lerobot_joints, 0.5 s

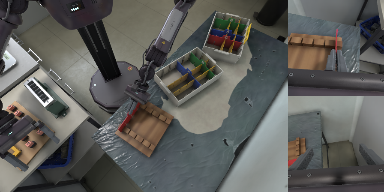R joints 20 53 7 104 -71 -24 -105, 600 -358 289, 75 23 -63, 28 -96 -1, 110. L joints 70 38 -100 96 -18 -6 -107, 544 -31 103, 36 -69 -63, -88 -47 1, 2. Torso joints 722. Base. Camera 816 -54 825, -39 15 -91, 47 88 -5
{"right_j1.pos": 19.6, "right_j2.pos": 52.8, "right_j3.pos": 7.5, "right_j4.pos": 103.8, "right_j5.pos": -70.8, "right_j6.pos": -24.2, "right_j7.pos": -105.0, "right_grip.pos": 100, "left_j1.pos": 70.5, "left_j2.pos": 38.2, "left_j3.pos": -100.4, "left_j4.pos": 95.5, "left_j5.pos": -17.7, "left_j6.pos": -5.7, "left_j7.pos": -107.2, "left_grip.pos": 2, "t1.pos": 721.5, "forward.pos": 0.0, "left.pos": 0.0, "turn_left.pos": 0.0}

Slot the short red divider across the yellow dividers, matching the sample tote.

{"right_j1.pos": 19.6, "right_j2.pos": 52.8, "right_j3.pos": 7.5, "right_j4.pos": 103.8, "right_j5.pos": -70.9, "right_j6.pos": -24.2, "right_j7.pos": -105.0, "right_grip.pos": 100, "left_j1.pos": 78.6, "left_j2.pos": 42.4, "left_j3.pos": -96.6, "left_j4.pos": 104.1, "left_j5.pos": -26.3, "left_j6.pos": -6.8, "left_j7.pos": -99.1, "left_grip.pos": 0, "t1.pos": 721.2, "forward.pos": 0.0, "left.pos": 0.0, "turn_left.pos": 0.0}
